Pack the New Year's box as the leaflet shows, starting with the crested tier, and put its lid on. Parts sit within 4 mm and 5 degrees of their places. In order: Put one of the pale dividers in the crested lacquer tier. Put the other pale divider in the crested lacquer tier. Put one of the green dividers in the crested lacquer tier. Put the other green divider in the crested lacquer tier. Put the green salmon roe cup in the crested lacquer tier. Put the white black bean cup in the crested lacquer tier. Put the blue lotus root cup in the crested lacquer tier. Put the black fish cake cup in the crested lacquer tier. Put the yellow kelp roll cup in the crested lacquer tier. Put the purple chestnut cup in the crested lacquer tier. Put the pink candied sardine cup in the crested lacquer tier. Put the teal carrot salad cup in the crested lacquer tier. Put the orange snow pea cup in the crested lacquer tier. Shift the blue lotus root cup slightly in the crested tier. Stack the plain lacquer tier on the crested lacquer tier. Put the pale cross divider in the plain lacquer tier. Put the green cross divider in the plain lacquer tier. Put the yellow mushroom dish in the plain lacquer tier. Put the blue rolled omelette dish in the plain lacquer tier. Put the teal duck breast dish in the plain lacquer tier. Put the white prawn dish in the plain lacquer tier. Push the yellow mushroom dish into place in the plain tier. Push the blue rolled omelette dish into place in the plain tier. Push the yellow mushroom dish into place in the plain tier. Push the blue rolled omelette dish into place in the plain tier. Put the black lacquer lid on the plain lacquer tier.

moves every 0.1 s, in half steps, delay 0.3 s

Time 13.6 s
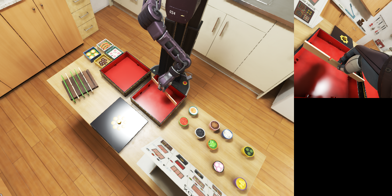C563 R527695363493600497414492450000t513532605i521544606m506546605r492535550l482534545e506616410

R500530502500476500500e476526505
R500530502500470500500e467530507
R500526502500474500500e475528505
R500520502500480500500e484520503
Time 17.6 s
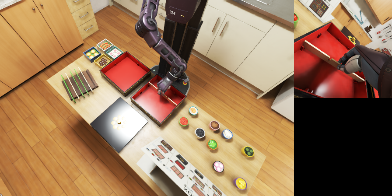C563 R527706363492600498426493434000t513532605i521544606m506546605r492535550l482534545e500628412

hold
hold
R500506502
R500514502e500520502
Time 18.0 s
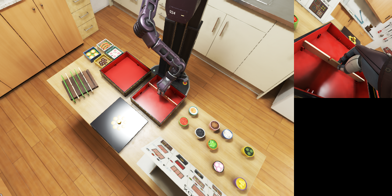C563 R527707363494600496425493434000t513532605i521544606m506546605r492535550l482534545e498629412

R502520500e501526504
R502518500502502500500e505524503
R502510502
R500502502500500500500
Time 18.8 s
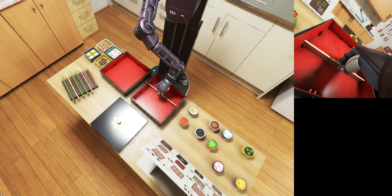C563 R527711363494600497425493434000t513532605i521544606m506546605r492535550l482534545e499634413

Rt500501500i500499500m500499500
Rt500498500i500502500m500502500
Rt500496500i500505500m500505500
Rt500491500i500511500m500509500r500500501l500500501
Rt500492499i501514499r500499502l501499502
Rt500497500i500509499m500504500r500498503
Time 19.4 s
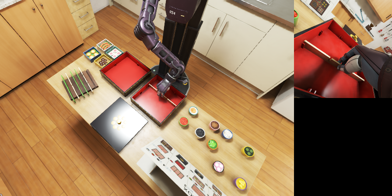C563 R527711363494600497425493434003t513530605i521545606m506547606r492535550l482534545e499634413

Ri499502499r500498503l501499502
hold
Rr500500502l500500501
R500488500l500500501
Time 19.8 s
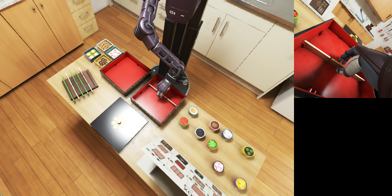C563 R527711363494600497425493434019t513523605i521556606m506555606r492533552l482533547e499634413

R500470502l500500501e497470495
R502446502r500501501l500500501e500442490
R504424501l500500501e500424490
R502410502l500500501e496414493
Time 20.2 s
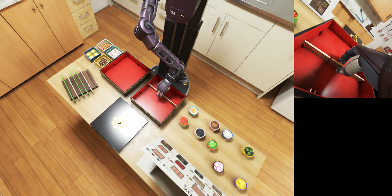C563 R527709363494600497425493434018t513524605i520554606m506555606r492533554l482532548e498631413

R502408502e496412501
R502416502e500426502
R502436502e499446504
R502460500e501464504
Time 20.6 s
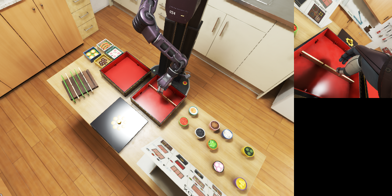C563 R527693363494600496425493434017t513524605i520554606m506555606r492534555l482532550e498614411

R500484500
hold
R500500502
hold
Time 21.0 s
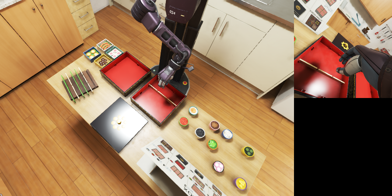C563 R527682363494600497425493434017t513524605i520554606m506555606r492534555l482532550e498606412

R502500502
R502508502e500508500
R502520502e500522500
R502536502e500536500
R500548500e500546500
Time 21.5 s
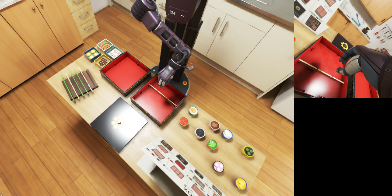C563 R527682363494600497425493434017t513524605i520554606m506555606r492534555l482532550e498606412

R500554500e502554498
R502546502e500546500
R502542502e500542500
R502540502e500540500
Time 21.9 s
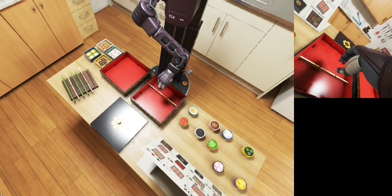C563 R527692363494600497425493434017t513524605i520554606m506555606r492534555l482532550e498615412

R502536502e500536500
R502534502e500536500
R500532502e500536500
R500536500e498538500
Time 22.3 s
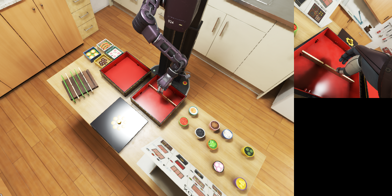C563 R527700363494600497425493434017t513524605i520554606m506555606r492534555l482532550e498624412

R500534500e500536500
R502530502e500532502
R502516502e498520502
hold
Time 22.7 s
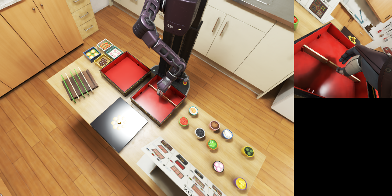C563 R527708363494600497425493434017t513524605i520554606m506555606r492534555l482532550e498632412

hold
hold
hold
R500498502
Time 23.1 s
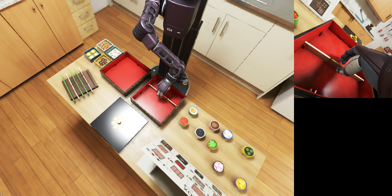C563 R527710363494600497425493434017t513524605i520554606m506555606r492534555l482532550e498634412

R498480502
R495458503e493466507
R475436507e475442519
R452426514e457436529
R424442520500502500500e445438538
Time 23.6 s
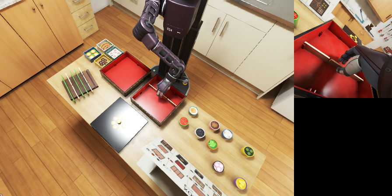C563 R527707363494600497425493434017t513524605i520554606m506555606r492534555l482532550e497631413

R403466524e446438544
R391484527500504500500e438452547
R388494529e430474549
R390500529500504502500
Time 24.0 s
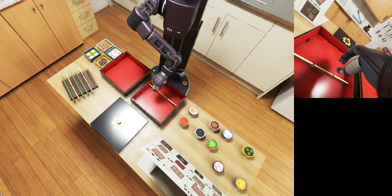C563 R515695366494600496425493434017t513524605i520554606m506555606r492534555l482532550e486618420

R389500527500504502500
R389500527
R389498527498504500500
R390498529
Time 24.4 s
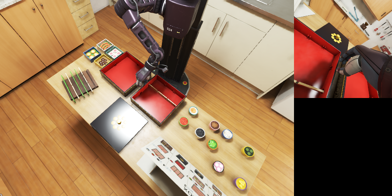C563 R491694372494600497423493436017t513524605i520554606m506555606r492534555l482532550e471614431

R392498528498504502500e429534570
R391500527500504502500e428548576
R389500527e436552576
R389498527498504500500e448546574
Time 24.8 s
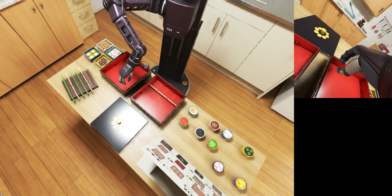C563 R467694377494600496422492438017t513524605i520554606m506555606r492534555l482532550e456618445

R390498529e457544570
R390500529498504502500e468540562
R391500527e476538552
R391500527500504502500e483530544
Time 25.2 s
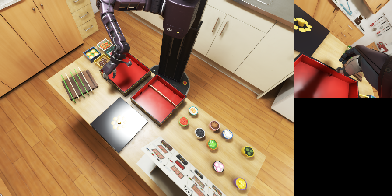C563 R444694382494600496420492440017t513524605i520554606m506555606r492534555l482532550e444628460

R395504526500504500500e488522533
R405512524498504500500e492518522
R418520519e496516509
R442530516e497520505
